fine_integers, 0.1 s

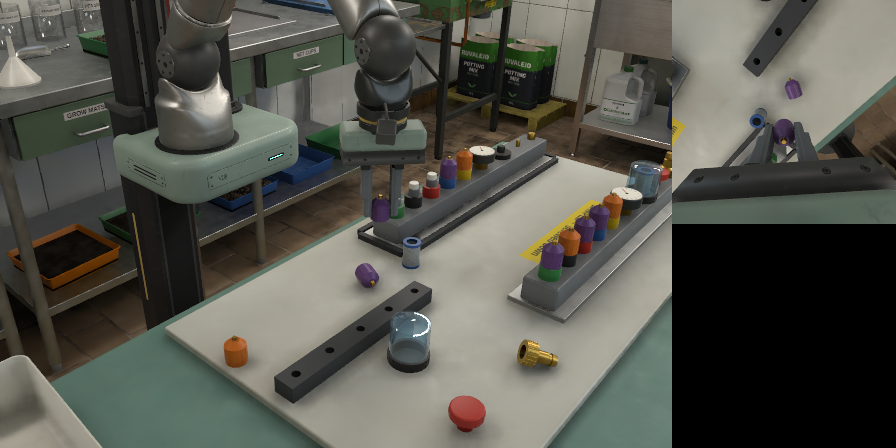R 562 -69 116, 0 0 -100, -69 -72 0, 26. Camera 1079 -722 542, -59 65 -48, 74 68 0
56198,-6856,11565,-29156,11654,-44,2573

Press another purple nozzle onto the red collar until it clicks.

55247,-1786,13091,-29142,11652,12,0
